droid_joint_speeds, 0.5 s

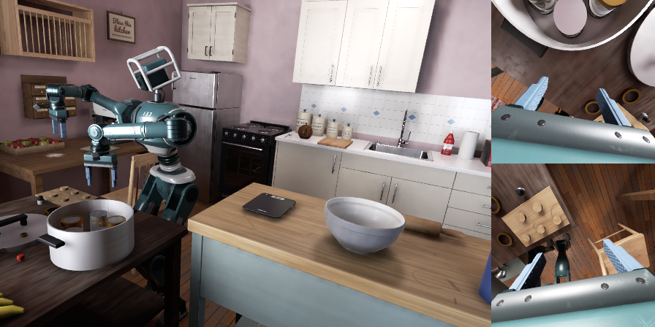R joints 129 63 -115 111 110 -94 45, 398 -299 287, -1 0 -100, 0 -100 0, 100. L joints 106 53 -107 113 -83 83 -80, 420 228 181, -1 1 -100, 68 -73 -1, 84. Torso joints 401. Base. Camera 923 1426 633, -72 -64 -27, -68 73 8

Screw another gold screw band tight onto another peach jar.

[0.00, 0.00, 0.00, 0.00, 0.00, 0.00, 0.00, 0.09, -0.19, -0.68, -0.07, -0.03, -0.14, -0.28, 2.20, 0.24, -0.002, 0.000, 0.000, 0.000]
